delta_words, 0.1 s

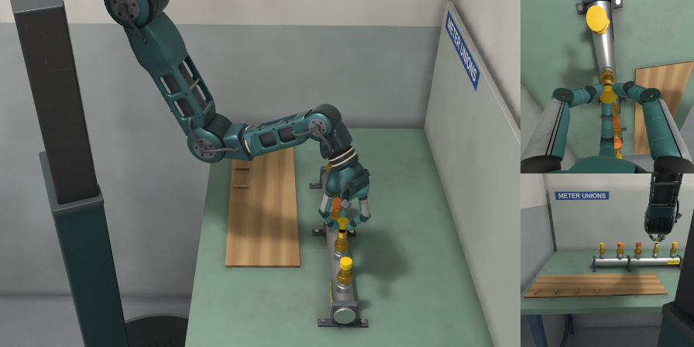R 183 968 1123, 0 100 0, -78 0 63, 18, tips 0 -16 151, 16 9 151, -16 9 151. Base. Camera 1960, 0 60 80, 100 0 0

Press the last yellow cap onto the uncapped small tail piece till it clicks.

R right 0 tipaway 0 close 15t500521488i474485482m527485482 B500500500
